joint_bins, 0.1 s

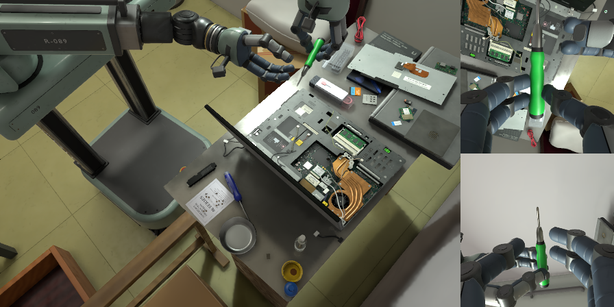R joints -43 80 25 -103 -38 -68, 610 161 303, 99 12 -1, -2 8 -100, 26, tips 0 -22 146, 12 21 147, -12 21 147. L joints 5 106 195 0 -106 3, 640 225 310, 0 0 -100, -99 -14 0, 9, tips 0 12 145, 12 -14 146, -12 -14 146. Torso joints 636. Camera 864 -259 828, -36 32 -87, 78 62 -10

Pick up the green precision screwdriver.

128 128 129 128 128 128 54 128 128 128 128 128 128 128 128 128 128 128 128 128 128 128 0 128 129 129 128 128 128 128 128 128 128
